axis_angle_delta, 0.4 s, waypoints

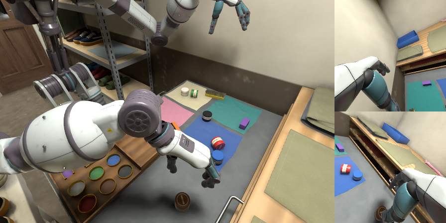R 728 -170 166, -1 0 -100, 98 22 -1, 75, tips 22 12 153, 30 107 155, 6 108 154. L 633 427 419, 17 4 -98, -96 -22 -18, 119, tips 21 14 152, 30 -130 154, 6 -130 154. Base. Camera 804 -412 606, -39 66 -64, 87 50 -2

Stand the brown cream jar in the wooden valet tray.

right position: -0.5 -3.2 -6.9; rotation: -0.09 -0.09 -0.99 4.7; gripper: 7.7; thumb: 0.0 -0.3 0.0; index: 0.0 0.0 0.0; middle: 0.0 -0.1 0.0
left position: 0.0 0.0 0.0; rotation: 0.88 0.28 0.38 0.1
base: 0.0 0.0 0.0
